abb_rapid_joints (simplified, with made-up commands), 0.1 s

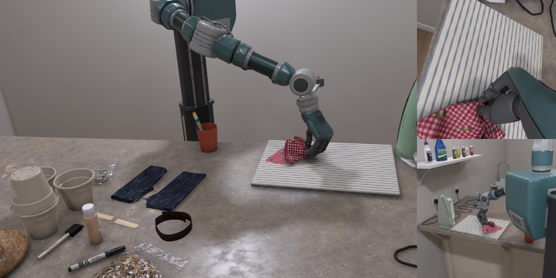R joints 80 5 -113 42 -84 53 -162, 657 14 951, -36 -14 -92, 85 35 -38, 0, tips 15 36 125, 22 51 126, 4 51 127, -13 46 122, -28 49 110. Torso joints 866. Camera 1572 -815 1558, -81 42 -41, 49 86 -10
MoveAbsJ [79.5,4.5,-112.6,42.5,-84.3,52.6,-161.9], v10, fine, tool0;
g_MoveTo 0.0;
Set_thumb [14.6,36.0,125.5];
Set_index [21.6,50.8,125.8];
Set_middle [4.3,50.6,126.6];
Set_ring [-12.9,46.5,122.0];
Set_little [-28.0,48.6,109.6];
Set_torso [866.3];

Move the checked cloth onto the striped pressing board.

MoveAbsJ [78.3,2.2,-111.9,38.0,-83.7,52.7,-164.1], v200, fine, tool0;
Set_thumb [15.5,49.4,121.5];
Set_index [20.6,43.9,123.3];
Set_middle [4.1,46.5,124.5];
Set_ring [-12.9,46.4,122.0];
Set_little [-27.9,48.6,109.6];
